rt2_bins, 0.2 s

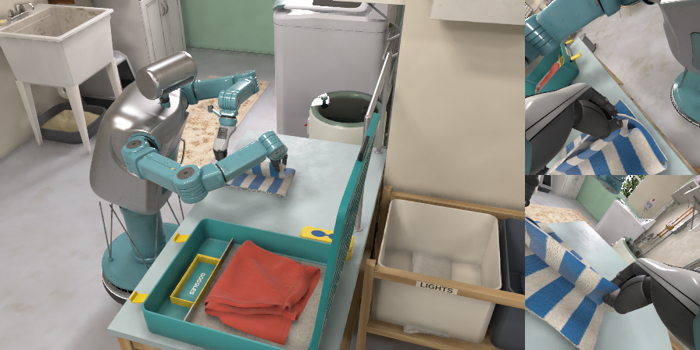R 630 -140 874, 2 12 -99, 17 98 13, 0, tips 18 43 122, 21 60 126, 4 55 124. L 422 -97 873, 4 22 -97, 17 96 23, 0, tips 18 -42 123, 21 -57 126, 4 -54 124. Base. Camera 834 -1613 1893, -15 81 -57, 99 15 -4

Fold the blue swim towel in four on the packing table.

0 126 117 120 132 126 128 255 128 128 128 128 128 128 128 128 128 126 116 120 133 129 128 255 128 128 128 128 128 128 128 128 128 128 128 128
